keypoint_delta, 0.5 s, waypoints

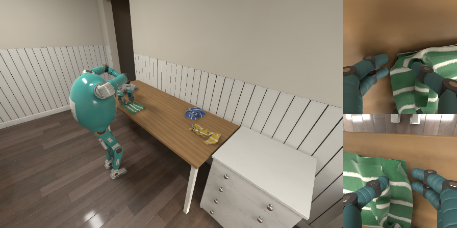R -557 834 1569, 17 97 -17, -76 23 61, 36, tips 0 -27 145, 12 26 147, -12 26 147. L -473 834 1671, 18 97 -16, 62 -24 -75, 36, tips 0 27 145, 12 -26 147, -12 -26 147. Base. Camera 1666, 2 52 85, 100 -5 0

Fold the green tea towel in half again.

R479493522467518526466496543t500500500i500500500m500500500 L482493518474517532457496533t500500500i500500500m500500500 B500500500
